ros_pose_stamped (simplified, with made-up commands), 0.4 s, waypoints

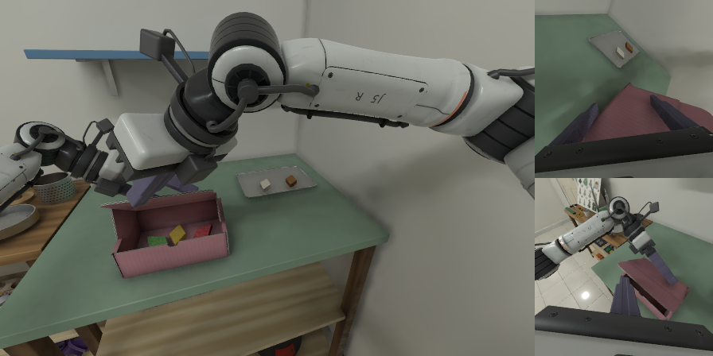R 483 76 217, 45 57 -68, 64 -74 -19, 0. L 653 47 103, 11 -76 -64, -61 -56 56, 120. Base. Head -17 28. Camera 157 -27 397, 84 -26 -47, -29 -96 0
right_pose: {position: {x: 0.4827, y: 0.0760, z: 0.2173}, orientation: {x: -0.872, y: -0.285, z: -0.332, w: 0.219}}
right_gripper: {position: 0.0000}
left_pose: {position: {x: 0.6529, y: 0.0467, z: 0.1027}, orientation: {x: 0.864, y: -0.272, z: 0.182, w: 0.383}}
left_gripper: {position: 0.1204}
base: {forward: 0.0000, left: 0.0000, turn_left: 0.000}
head: {pan: -0.296, tilt: 0.488}

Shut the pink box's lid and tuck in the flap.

right_pose: {position: {x: 0.4938, y: 0.0813, z: 0.2127}, orientation: {x: -0.865, y: -0.304, z: -0.327, w: 0.230}}
right_gripper: {position: 0.0017}
left_pose: {position: {x: 0.6527, y: 0.0465, z: 0.1024}, orientation: {x: 0.863, y: -0.273, z: 0.182, w: 0.383}}
base: {forward: 0.0001, left: 0.0001, turn_left: 0.000}
